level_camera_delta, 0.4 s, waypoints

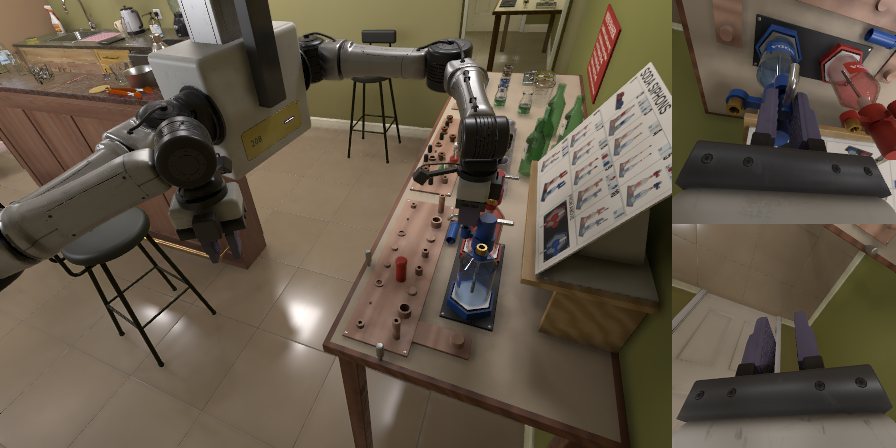R -217 386 417, 0 100 0, 98 0 18, 23. L 220 489 571, 0 100 0, 36 0 93, 16. Base. Camera 751, -7 65 76, 99 10 0

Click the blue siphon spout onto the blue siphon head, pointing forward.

R500500500500500500500 L499507499500500501495 B500500500
